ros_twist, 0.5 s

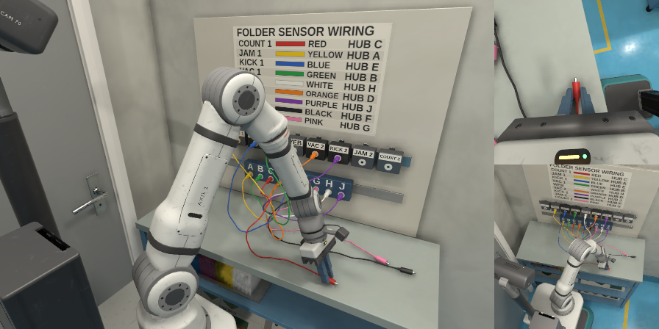R 415 -224 18, -1 -34 -94, -100 6 -1, 14. Base. Camera -228 -434 671, 73 53 -43, 58 -82 -3

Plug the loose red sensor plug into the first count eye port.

twist: {linear: {x: -0.039, y: -0.002, z: 0.053}, angular: {x: -0.01, y: 0.00, z: 0.11}}
gripper: {position: 0.000}
cmd_vel: {linear: {x: 0.000, y: 0.000}, angular: {z: 0.000}}
